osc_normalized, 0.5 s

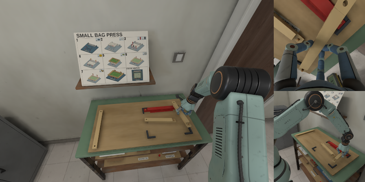R 510 -221 69, 12 9 -99, 11 -99 -7, 20, tips 0 -26 147, 7 12 141, -7 12 141. Base. Camera 55 198 741, 74 -11 -66, -15 -99 0

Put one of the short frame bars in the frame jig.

[-0.113, -0.085, -0.079, -0.003, 0.031, -0.231, 0.93, 0.000, 0.000, 0.000, 0.000, 0.000, 0.000, 0.000, 0.000, 0.000, 0.000, 0.000, 0.000]
